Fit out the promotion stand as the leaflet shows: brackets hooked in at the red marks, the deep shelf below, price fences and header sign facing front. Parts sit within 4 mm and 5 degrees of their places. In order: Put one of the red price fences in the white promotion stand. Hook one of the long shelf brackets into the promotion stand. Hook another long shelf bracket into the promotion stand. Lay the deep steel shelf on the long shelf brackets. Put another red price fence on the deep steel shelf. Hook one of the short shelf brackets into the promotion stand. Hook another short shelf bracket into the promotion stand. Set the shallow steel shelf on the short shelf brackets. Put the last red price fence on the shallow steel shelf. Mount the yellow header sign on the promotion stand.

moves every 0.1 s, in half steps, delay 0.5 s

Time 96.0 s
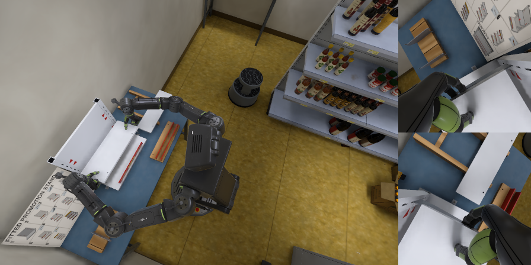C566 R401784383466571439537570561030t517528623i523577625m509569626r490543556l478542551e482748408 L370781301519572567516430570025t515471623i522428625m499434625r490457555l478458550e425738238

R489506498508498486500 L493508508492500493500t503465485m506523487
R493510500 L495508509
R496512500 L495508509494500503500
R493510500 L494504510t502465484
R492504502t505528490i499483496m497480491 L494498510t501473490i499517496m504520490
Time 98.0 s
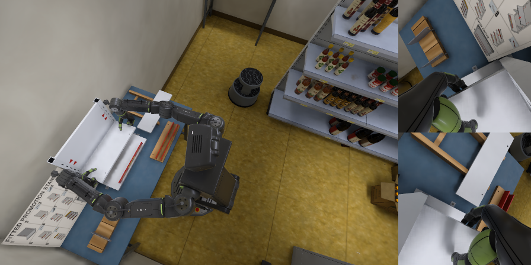C566 R394788385478576439547563562055t515514624i523583626m505584625r490541562l478541557e470738392 L364786303527572564507433574058t515486624i524410625m508415625r490459564l478461557e422736255

R504494500m501499500l500499501 Li499504500m499505499
Ri500497500 Li500504500
Rm500501501 Lm498504500
hold
Rl501500500 Li500504500m498504500
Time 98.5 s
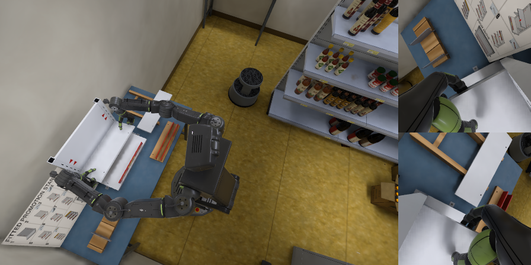C566 R394786385479576439547563562050t515514624i524580625m506579625r490541565l479540559e470737393 L363784302527572564507433574053t515486624i524416625m510420625r490459566l478461560e422735255

Lm498503500
R508502502501500503500i500496500 L504498498
R509506505 L503504495501500503500
R509512505501500505500 L505510496501500505500
R506514501503500506500 L504512498500500507500
R506514501503500506500i500498500 L504512498501500505500m500501499
R504512500503500506500 L505510499503500506500i500502499
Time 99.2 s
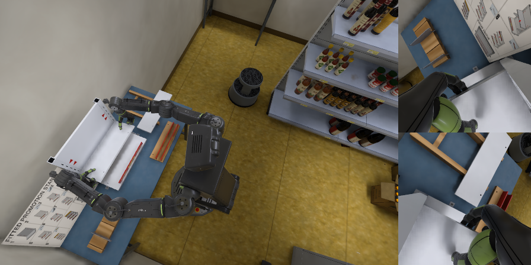C566 R394786385478576439547563562051t515514624i524580625m506579626r490541566l479539560e470737393 L363784302527572564507433574051t515486624i524417626m506422625r490459566l478461560e422735255

R504508500503500506500i500499500 L505508499503500506500i500501499m500501499
R505508499501500505500 L505508499502500508500
R504508500500500507500m500499499 L504508498500500507500
R504508500502500508500 L503508499501500505500i500500501
R504508500503500506500i500500499 L503510499501500505500i500501501m500497501e502502492
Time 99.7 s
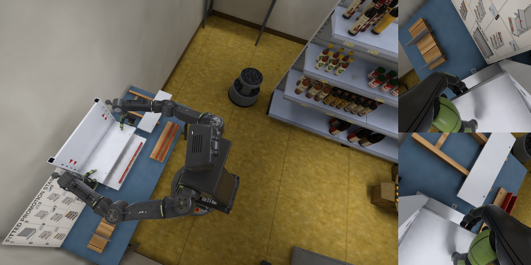C566 R395790386474577441543564564050t515514624i524578626m506580626r490541566l479539560e473742397 L363789302523572565510432572051t515486624i524419625m506421625r490459566l478461560e423739250

R503510502501500505500i500501500 L503512499503500506500m501494502
R504508500501500505500i500502500 L503506499503500506500
R506508501503500506500 L504506498501500505500
R506508506t500501500 L503504495501500505500
R508508509501500503500 L501504491
